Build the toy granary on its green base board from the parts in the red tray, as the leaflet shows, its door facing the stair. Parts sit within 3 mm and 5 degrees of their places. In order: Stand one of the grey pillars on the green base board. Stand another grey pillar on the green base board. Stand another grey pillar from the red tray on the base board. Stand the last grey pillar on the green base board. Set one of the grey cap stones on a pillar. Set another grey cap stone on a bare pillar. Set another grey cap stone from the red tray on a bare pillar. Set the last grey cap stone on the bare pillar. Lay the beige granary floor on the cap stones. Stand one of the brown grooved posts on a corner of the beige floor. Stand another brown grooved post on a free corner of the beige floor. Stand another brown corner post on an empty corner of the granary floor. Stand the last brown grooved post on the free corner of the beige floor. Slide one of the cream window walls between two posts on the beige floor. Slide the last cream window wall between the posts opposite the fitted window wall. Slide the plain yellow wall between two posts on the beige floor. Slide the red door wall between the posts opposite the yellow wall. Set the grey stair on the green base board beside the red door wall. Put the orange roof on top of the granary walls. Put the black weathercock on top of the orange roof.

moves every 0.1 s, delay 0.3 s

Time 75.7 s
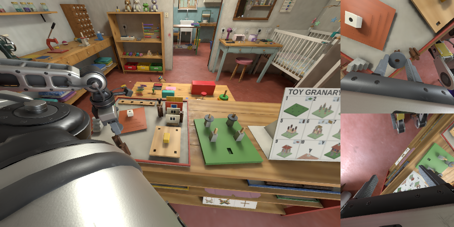C543 R587526244500600500427500569110e595484173 L445591322499600500542500409044e387515285 E543543

L555499496
L555499497
L556498500
L557498501e559524538
L557499502e560516531
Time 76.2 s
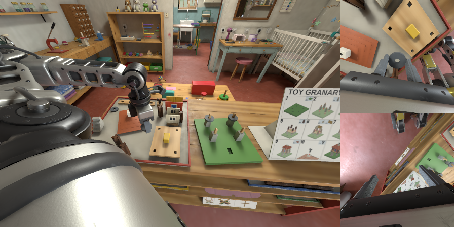C543 R587526244500600500427500569110e595484173 L475590322499600500542500409044e404529317 E543543

L556499502e560514523
L556499501e559512517
L556499501
L556498502
L556498501
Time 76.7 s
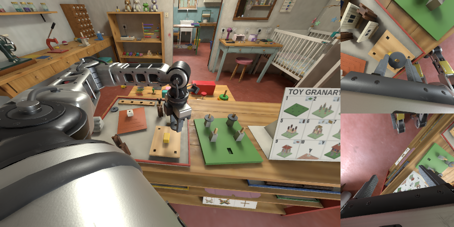C543 R587526244500600500427500569110e595484173 L505589323499600500542500409044e435541336 E543543

L556499501
L556499502
L556499502
L556498502
L555498502
